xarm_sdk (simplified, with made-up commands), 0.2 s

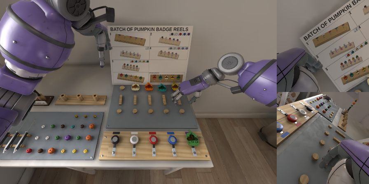R 476 -207 48, 0 -1 -100, 1 100 -1, 52, tips 15 13 125, 24 80 125, 7 81 126, -10 40 66. L 563 125 236, -1 0 -100, -100 0 1, 96, tips 15 12 123, 21 -106 124, 4 -106 125, -13 -107 122. Base. Head 0 50. Camera 177 0 476, 64 0 -77, 0 -100 0
right.set_servo_cartesian([476.5, -207.0, 48.4, -179.7, 0.0, 179.7])
right.set_gripper_position(463)
right.move_thumb(14.8, 13.0, 124.6)
right.move_index(23.6, 80.1, 125.2)
right.move_middle(6.6, 80.6, 125.6)
right.move_ring(-9.9, 40.0, 65.9)
left.set_servo_cartesian([563.2, 125.3, 235.7, 179.6, -0.1, -90.0])
left.set_gripper_position(850)
left.move_thumb(15.1, 12.0, 123.1)
left.move_index(21.1, -105.7, 124.2)
left.move_middle(4.0, -106.2, 125.3)
left.move_ring(-12.5, -106.9, 121.6)
base.move(0.0, 0.0, 0.0)
head.move(0.0, 50.0)

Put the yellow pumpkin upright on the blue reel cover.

right.set_servo_cartesian([527.5, -207.0, 48.4, -179.7, 0.0, 179.7])
right.set_gripper_position(465)
right.move_thumb(14.9, 12.7, 124.6)
right.move_index(23.5, 80.3, 125.2)
right.move_middle(6.5, 80.6, 125.5)
right.move_ring(-9.9, 39.9, 65.4)
left.set_servo_cartesian([563.3, 125.4, 235.6, 179.6, -0.1, -90.0])
